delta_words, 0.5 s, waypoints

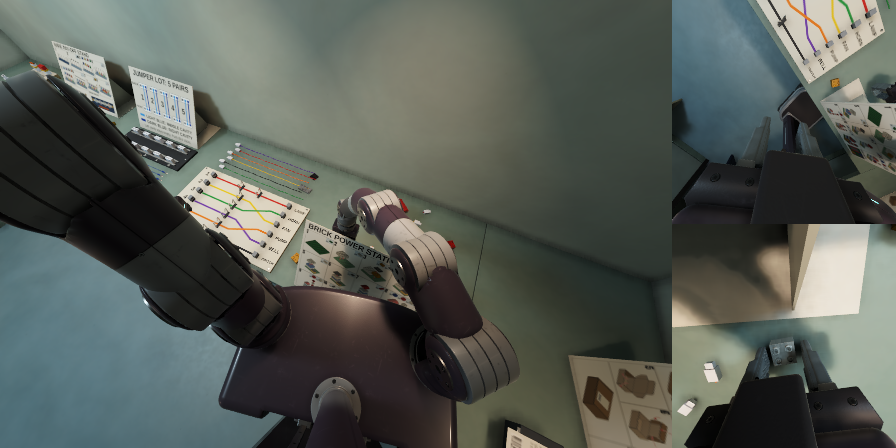R 34 906 433, -4 99 -11, -94 0 34, 46. L -361 527 266, 0 100 0, 95 0 30, 38. Base. Head 12 60. Camera 927, 0 87 50, 100 0 0

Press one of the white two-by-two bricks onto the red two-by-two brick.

R right 0 close 26 L away 1 B500500500 E501499
